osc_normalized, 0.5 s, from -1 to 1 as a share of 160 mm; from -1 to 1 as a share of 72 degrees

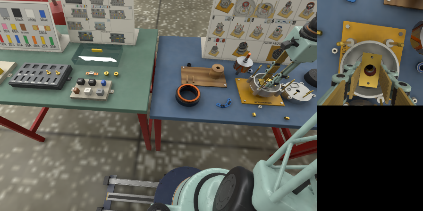R 577 -314 899, 0 0 -100, 100 -1 0, 41. Base. Camera 49 214 1443, 53 3 -85, 7 -100 0

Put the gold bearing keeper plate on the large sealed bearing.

[-0.006, 0.006, -0.053, 0.000, 0.000, 0.000, 0.66, 0.000, 0.000, 0.000]
